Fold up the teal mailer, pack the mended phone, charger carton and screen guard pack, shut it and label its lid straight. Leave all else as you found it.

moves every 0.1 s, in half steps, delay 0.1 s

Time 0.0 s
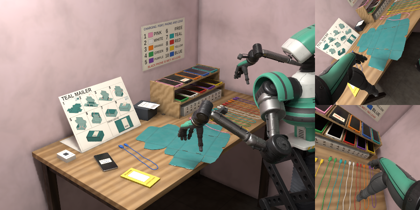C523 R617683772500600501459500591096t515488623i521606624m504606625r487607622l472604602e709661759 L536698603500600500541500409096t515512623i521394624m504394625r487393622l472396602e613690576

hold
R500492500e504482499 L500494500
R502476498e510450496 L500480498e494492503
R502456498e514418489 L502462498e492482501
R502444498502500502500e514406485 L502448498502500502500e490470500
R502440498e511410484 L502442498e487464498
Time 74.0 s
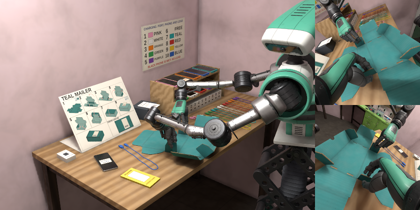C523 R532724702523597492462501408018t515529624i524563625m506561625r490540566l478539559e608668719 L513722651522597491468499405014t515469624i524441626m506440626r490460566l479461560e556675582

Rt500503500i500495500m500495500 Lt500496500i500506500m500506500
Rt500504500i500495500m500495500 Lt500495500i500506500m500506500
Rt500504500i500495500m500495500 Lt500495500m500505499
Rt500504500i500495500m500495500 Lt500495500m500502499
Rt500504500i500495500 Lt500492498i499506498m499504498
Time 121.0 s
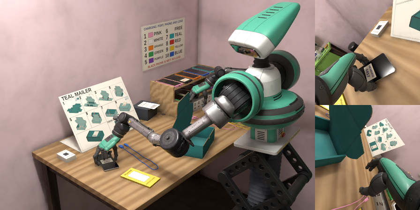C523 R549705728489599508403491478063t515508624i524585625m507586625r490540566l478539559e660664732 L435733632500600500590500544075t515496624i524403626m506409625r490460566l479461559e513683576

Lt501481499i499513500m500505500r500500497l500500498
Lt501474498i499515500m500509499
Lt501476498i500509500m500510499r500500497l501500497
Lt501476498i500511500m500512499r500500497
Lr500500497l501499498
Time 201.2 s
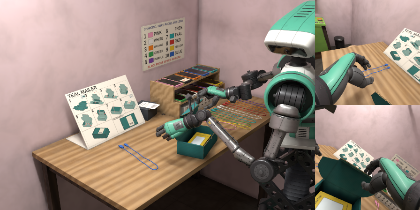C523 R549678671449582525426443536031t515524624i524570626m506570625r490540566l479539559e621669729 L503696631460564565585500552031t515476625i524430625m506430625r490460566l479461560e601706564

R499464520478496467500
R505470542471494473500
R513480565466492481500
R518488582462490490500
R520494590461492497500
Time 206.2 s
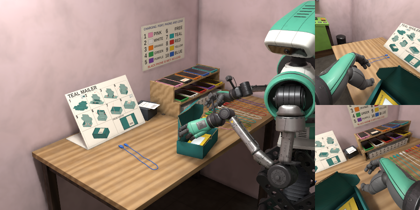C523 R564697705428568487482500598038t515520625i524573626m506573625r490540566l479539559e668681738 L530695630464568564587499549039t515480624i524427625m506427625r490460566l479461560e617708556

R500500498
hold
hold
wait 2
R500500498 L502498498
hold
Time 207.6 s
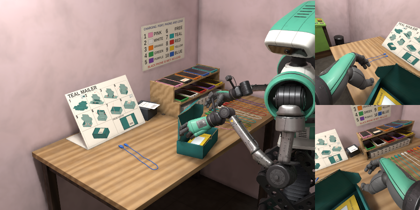C523 R560697705431570481474500597037t515521625i524572626m506572625r490540566l479539559e667679739 L527695633471570566592500540037t515479624i524427625m506427625r490460566l479461560e611707555

R450496492503488491500i500494500m500495500 L467498546491516495500t500496500m500504500
R458502481503496491500t500502500i500498500m500498500 L484502549491508497500t500496500i500504500m500504500
R464500478503498493500t501508498i499495499m500496499r500500499 L494502546493504497500t500496500i500504500m500504500
R479500483t500502500i500498500m500498500r499500500 L497502529496500499500t500498500i500501500m500501500
R491500493t500506499i499496499m500497499 L498500513t501488497i499505499m500505498r500499498l500500498
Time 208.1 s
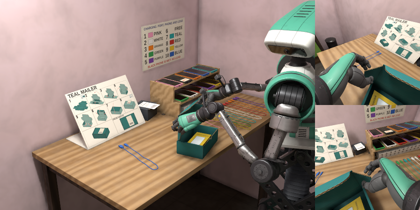C523 R550697702437575479469500595021t516530624i524565625m506566625r490540565l479539559e656683736 L522695644478574563594500533025t515473624i524433625m506433625r490460566l479461560e601706564

Rt499498500i500501500m500500501r500500501 Lt500499500i500501500m501500500r500499500l499500500
Rt500500501i500498500m500498500 L502498500t500493498i500504499m500504499r500500498l500500499
Rt500502501i500497501m500496501 Lt499504502i501499501m500499502r500500501l500500501
Ri500496500m500495500 Lt499499501i500503501m500503501
Rt500506500i500495500m500495500 Lm500503501
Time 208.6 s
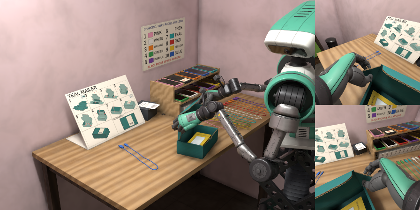C523 R549697702437574479469500595015t515532625i523561626m506562626r490540566l479539559e655683735 L522695644477574563594500533019t515469624i524436625m506436625r490460566l479461559e601706564

Rt500506500i500494500m500494500 Lt500496500i500505500m500505500
Rt500505500i500495500m500495500 Lt500496500i500506500m500505500
Rt500505500i500494500m500495500 Lt500496500i500506500m500505500
Rt500505500i500494500m500494500 Lt500496500i500506500m500505500
Rt500503500i500496500m500497500 Lt500496500i500506500m500505500
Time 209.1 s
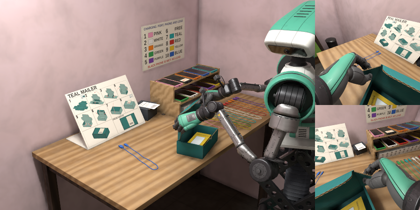C523 R550697702437574479469500595001t515538625i524553626m506555626r490540566l479539559e655683735 L522695644477574563594500533005t515464624i524444626m506443626r490460566l479461560e601706564

Rt501512495i499495497m500495496r500500499l500501499 Lt500496500i500506499m500501499
Rt503524489i497491495m499490493r500500497l501500498 Lt500496500i500504499
Rt504531484i496487493m499486491l501500497 Lt501493497i499505498m500505498
Rt504529485r500500497l501500497 Lt502481492i497510496m499511496r500500497l500500498
Rm498485492r500500497 Lt504472486i495516493m499515493l501500497
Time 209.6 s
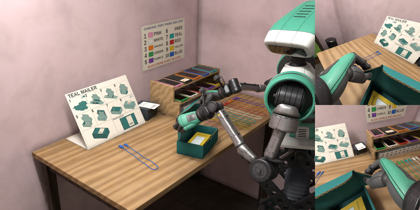C523 R549697701437574479469500595000t515541624i522552625m509554625r490540563l479539556e655683735 L522695644477574563594500533000t515461624i524448626m506446625r490460565l479461559e601706564

Rt504528486i498486494r500500497l501500498 Lt504471486r500500497
Rr500500497l500500498 Li497516493m498514493r500500497l501499497
Lm496513493
Rr500501497l500501498 Lr500500497l500500498
Lr500500497l500500498
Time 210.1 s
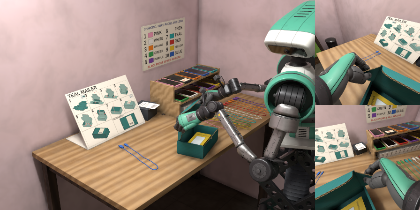C523 R549697702437574479468500595000t514541624i522552625m506554625r490540559l479539553e655683735 L522695644477574563594501533000t513461624i519449625m502448625r490460561l479460555e601706564

hold
Ri498487494r499501498l500501499 Lt506470485r500499497l500499498
R502498498500508498500 L504502497498492498500
R505498491500520498500 L510502500498480498500e503504520
R505498483499530496500i497488494r500502499l500501499 L517502505498470498500t505471486r499499499l500499499e506506534
R504498479501534496500 L517500507496468499500
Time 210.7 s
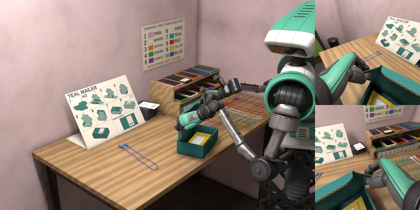C523 R550697701436575484477500597000t514541624i524551625m506554625r490542557l478541552e651686732 L524695644473575561591500541000t513460624i519449625m502448625r491459557l479459552e602707567

R503498479501528496500 L518500509496474499500
R501498480 L516500511r500499499e491500520
R499498480499504496500t503515494i498493497m500492496 L514500512497496496500t502485494i502509496m503507496e487498506
R497498480t499500500i500499500m500501500 L512500512t499500500i500501500m500499500r500501500e487496506
R495496481499498496500t499499500i500500499m500502500 L511498516497500496500t499501500i499500500m499498501r500501500e490496510
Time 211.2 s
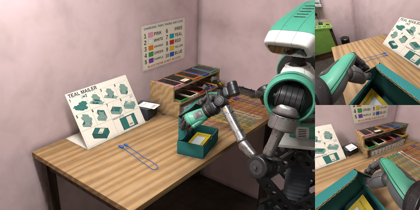C523 R551697697436577495493500600000t515541624i524554625m506553625r490543556l478542551e643690725 L527695646465577554584501554000t514461624i520447626m503449624r490458556l478458551e600707572

R495498481t499499499i500500499m500503500 L511500518t498502500i498501499m499498500e485496509
R493498481501498496500t499499499m500502500 L509500519496502499500i499501499m499497500e481494505
R489498482 L507500517495502497500t499501500i500501499m500499500r500500501l500500501e478492504
R489498486i499495499 L504500513t500501499i501501498m500499500r500500502e482492503
R494498489i499494498
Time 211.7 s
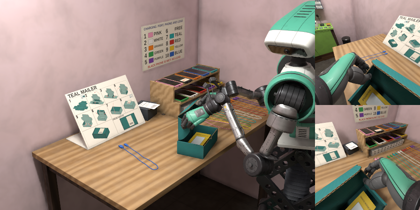C523 R549697693438579496493500600006t515537624i525559626m506557625r490543556l478542551e639690723 L529695649466579551584501554006t513464624i518441627m502445625r490459557l478458552e596706574

Rt499501500i499492498 L503502506i501504498l500501501
Ri498491497 Lt502500500i503504498m502499500r500501508l501503507
Rt499502500i498490497 Lt502493499i505506498m504501499r500501507l501502506
Ri498489496 Lt502484495i503510497m503505497r500500502l501500502
R499500494t499503499i498489496 L503498504502502502500t502477491i500516494m501509495r500500497l501499497
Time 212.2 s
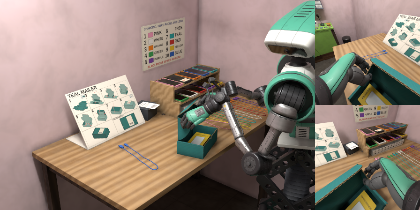C523 R549697693438579496493500600007t515536624i524559626m506557625r490543556l478542551e639690722 L529695650466579551584501554005t516462623i522438626m505446624r490460564l479461558e596706574

R508508488504494510500i498488495 L516504499506500509500t501483493i498518494r500500497
R519516481507492517500t498504499i498487495 L530512497509500517500t500487495i498515495m500507496r500500497l500500498
R527524477510490523500i498486495 L539518493512500520500t500490496i498513496m500506497r500500497l500500498
R526528475510492523500i497485495e541504515 L539520493512502520500t499491497l500500498
R525532478510494523500t498505498i497484494 L536526496512502520500t499493497i499512496m500505498r500499497l500499498
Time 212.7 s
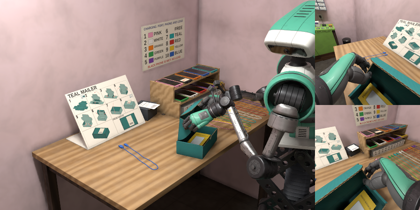C523 R553699691430571499491493599007t515536624i525560626m506557625r490543556l478542551e646691725 L533697648456572554582507557003t517459623i523438626m505446624r490460559l479460554e603707565

R523534478510496521500i496483494 L532530497512504522500t498493497m500504498l500499498
R521538480508496521500t498506498i496482493 L530534495512504522500t498494498m500503499
R519540481507494519500i495482493 L530536495512506520500t498494498i499512497r499499499l500499499
R515542483509494519500t498507498i495481492 L526538498512506520500e524488451
R514544485509496519500t499508498i496481492 L524540498510504521500m501502499r500499499e519488458
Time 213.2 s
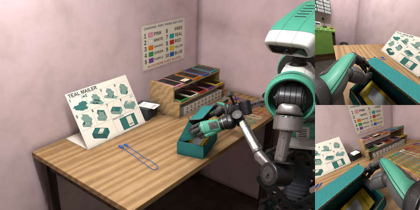C523 R559705688417556504493483598007t514536624i524558626m506557625r490543556l478542551e654693725 L540703645444557560579517558004t516461623i523437627m506447624r490458557l478459551e613706552

R512544488509496519500i497481492 L518542499510504521500t498494498m501501499r500499499
R508544488507496519500t499509497i497480492 L516542499510504521500t498495498i499511496m500500499
R508544488509496519500t499510497 L516544499510506521500t498496498m500499500
R506542489509496519500t499511496 L514542500509506519500t498497499i499510497m500499501
R502526487t498512496i492481491 L509530505506506511500t500495498i498513496m500501500
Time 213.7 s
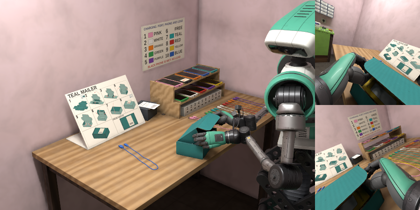C523 R562714687409540508497473596006t516535625i529555625m506557625r490543556l478542551e658695723 L543712643434539564575527560006t517461623i524434627m506446623r490457556l478458551e616704545

R498512488503494504500t497513495 L505514505503504504500t500490496i498516495m500504498
Rt498513495
Rt500513495 Li498518495
Rt501508498i505493497r500497510l501497509 Lt500488496
R502504498500498498500t501504499i502496498r500498503l501498503 Lt500494498i499509497m500502499
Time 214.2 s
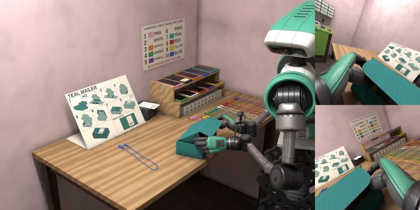C523 R562716686407536507497471596004t513536624i517553624m506556625r490543556l478542551e659696723 L543715643433535565574528561005t517461623i523436627m507447623r490457556l478458551e617704545

Rt499500500i499499500m500499500r500500498l500501499 Lt499500500i500499500m500499500
Rt498499500i496499500m499500500r500503494l499503495 L503502506t500501500i500499500
Rt498498500i498500500m500501500r500502497 Lt500502500i500498500m500498500
R498504498t499497499i499500499m500502499r500501499 Lt500503500i500499499m500498500
R498504498t500497500i499502500m500504500 Lt500503500i500498499m500497500
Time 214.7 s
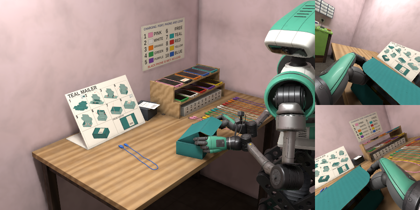C523 R562716686407536507496471596007t513535624i517556625m506558625r490543556l478542551e659696723 L544715643434536566575528560009t517462623i524432627m507445623r490457556l478458551e617704545

Rt501495500i501506500m500506500r500498503l501498502e494498503 Lt500504500i500497499m500496500
Ri504506501m501507501r500499503l501497504
Rt501497500i504505500r500498507l500499504
Ri504503500m501501500r500499505l500499502
R512496498t501499501i503502500r500500504l500500502 L509494494i499501500
